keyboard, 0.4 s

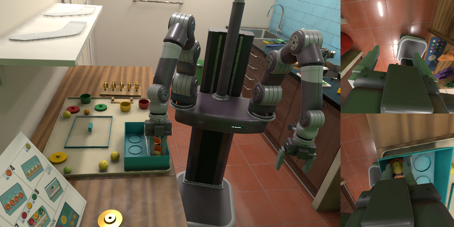R 1 621 778, 5 95 -30, -99 0 -15, 32. L 526 655 779, 0 100 0, -99 0 13, 94. Base. Camera 681, 4 50 87, 100 -8 0

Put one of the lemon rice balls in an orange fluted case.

R> f9 x1
